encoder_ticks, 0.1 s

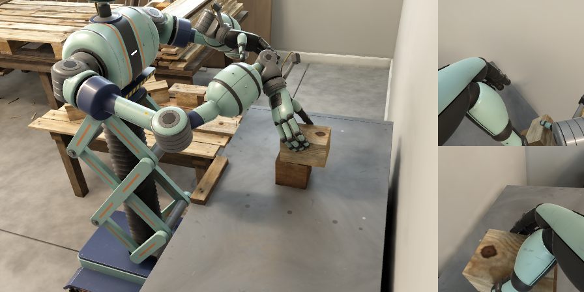R joints 77 15 -68 82 22 -114 145, 697 -125 159, 63 7 -77, 5 -100 -5, 82, tips 14 -1 124, 21 96 125, 4 96 125, -13 96 122. L joints 61 34 -46 141 24 -102 145, 511 71 272, 60 -72 -34, -70 -68 22, 96, tips 15 12 123, 21 -106 124, 4 -106 125, -13 -107 122. Torso joints 358. Camera 850 -1058 788, -33 75 -58, 93 35 -8
2929,2221,1269,2985,2296,755,3699,82,14,-1,124,21,96,125,4,96,125,-13,96,122,2738,2430,1524,3654,2322,887,3695,96,15,12,123,21,-106,124,4,-106,125,-13,-107,122,358

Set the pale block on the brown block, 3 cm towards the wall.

2930,2221,1270,2986,2297,753,3698,69,13,-1,124,21,95,125,4,95,125,-13,96,123,2738,2431,1524,3655,2322,886,3695,96,15,12,123,21,-106,124,4,-106,125,-13,-107,122,358
